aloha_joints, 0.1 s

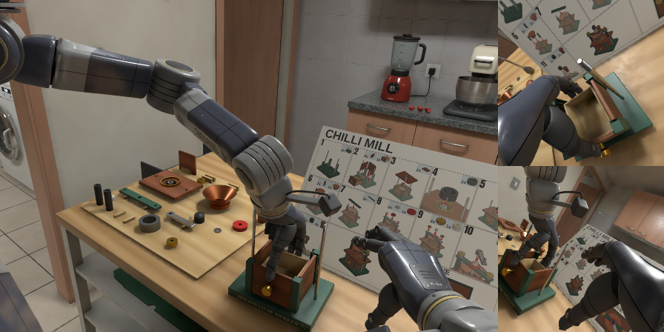R joints 37 51 -50 46 115 -81 -85, 580 -141 1034, 5 66 -75, 26 72 64, 96, tips 15 -12 123, 21 106 124, 4 106 125, -13 107 122, -28 104 102. L joints 5 74 -98 73 50 -89 112, 522 15 962, -12 -8 -99, -76 -63 15, 90, tips 15 4 124, 24 -100 125, 7 -101 125, -10 -43 56, -22 -42 51. Torso joints 702. Base. Camera 270 -473 1392, 31 86 -40, 94 -33 3
[0.093, 1.291, -1.706, 1.269, 0.877, -1.557, 1.962, 0.93, 0.015, 0.004, 0.124, 0.024, -0.100, 0.125, 0.007, -0.101, 0.125, -0.010, -0.043, 0.056, -0.022, -0.042, 0.051, 0.642, 0.888, -0.875, 0.809, 2.004, -1.407, -1.481, 1.00, 0.015, -0.012, 0.123, 0.021, 0.106, 0.124, 0.004, 0.106, 0.125, -0.013, 0.107, 0.122, -0.028, 0.104, 0.102, 0.702, 0.000, 0.000, 0.000]

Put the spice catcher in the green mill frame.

[0.094, 1.282, -1.711, 1.263, 0.867, -1.549, 1.962, 0.78, 0.015, -0.019, 0.126, 0.024, -0.086, 0.127, 0.006, -0.089, 0.126, -0.010, -0.043, 0.056, -0.021, -0.041, 0.052, 0.641, 0.889, -0.875, 0.807, 2.004, -1.407, -1.482, 1.00, 0.015, -0.012, 0.123, 0.021, 0.106, 0.124, 0.004, 0.106, 0.125, -0.013, 0.107, 0.122, -0.028, 0.104, 0.102, 0.702, 0.000, 0.000, 0.000]
